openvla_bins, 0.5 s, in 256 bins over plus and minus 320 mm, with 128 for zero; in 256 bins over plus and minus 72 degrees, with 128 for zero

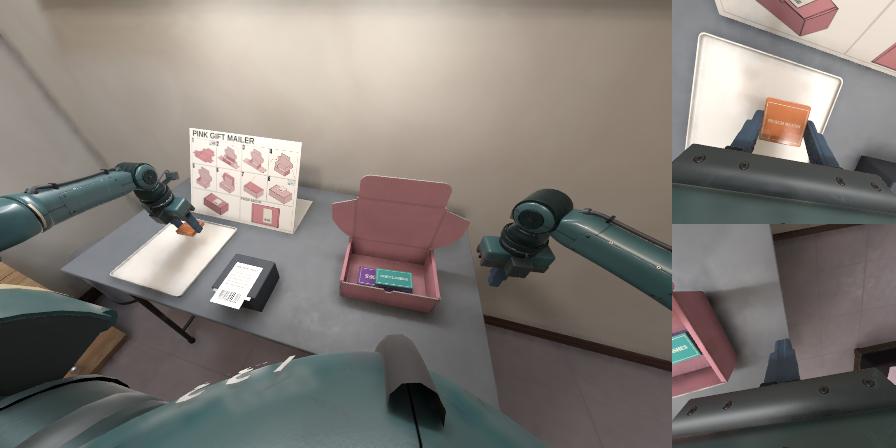R 366 130 517, 10 73 68, 97 8 -24, 0. L -453 9 689, 4 57 82, 98 15 -15, 55. Base. Head 14 44. Camera 565, 0 -72 -69

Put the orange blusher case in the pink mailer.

128 128 128 128 128 128 1 128 128 128 128 128 128 105 125 108 131 128 128
